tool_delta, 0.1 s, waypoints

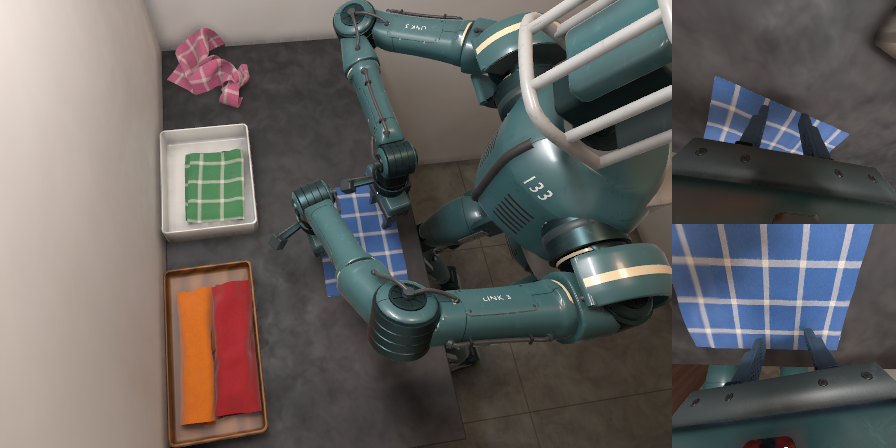R 157 1010 496, 0 100 -2, -39 1 92, 55. L 23 1010 422, 7 100 6, -37 -3 93, 43. Camera 1063, 5 91 42, 100 -6 0

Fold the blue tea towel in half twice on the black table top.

R495490504500501507501 L495503504501501507500
